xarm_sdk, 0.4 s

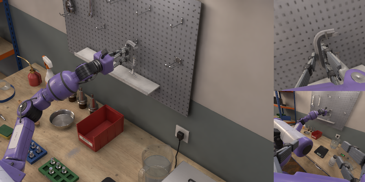R 308 -122 471, 24 94 -25, 97 -25 -2, 128. L 638 736 554, 79 62 3, 62 -78 -10, 22. Camera 597 -859 1585, 5 78 -63, 100 -6 1
right.set_servo_cartesian([308.2, -122.2, 470.8, -176.4, -75.2, 72.1])
right.set_gripper_position(850)
left.set_servo_cartesian([638.3, 735.7, 554.2, -73.6, -83.8, -68.1])
left.set_gripper_position(145)

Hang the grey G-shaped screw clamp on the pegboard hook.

right.set_servo_cartesian([307.9, -122.4, 470.8, -176.4, -75.2, 72.2])
left.set_servo_cartesian([638.0, 735.1, 554.2, -71.4, -84.0, -70.3])
left.set_gripper_position(272)
